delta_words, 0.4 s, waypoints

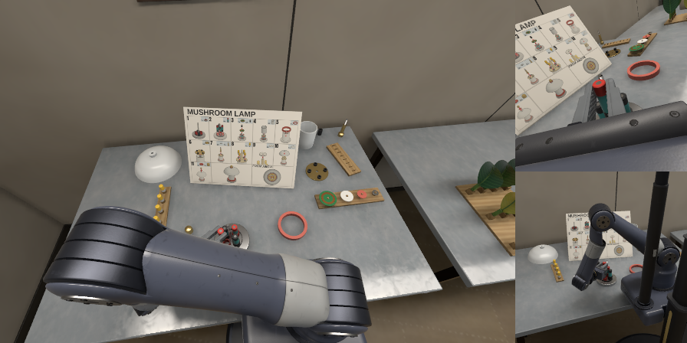R -109 619 244, 68 12 72, 72 4 -69, 17. Base. Head -7 53. Camera 749, 0 80 61, 100 0 0

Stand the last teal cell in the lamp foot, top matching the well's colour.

R right 2 down 26 tipnear 1 tipright 2 close 17 B500500500
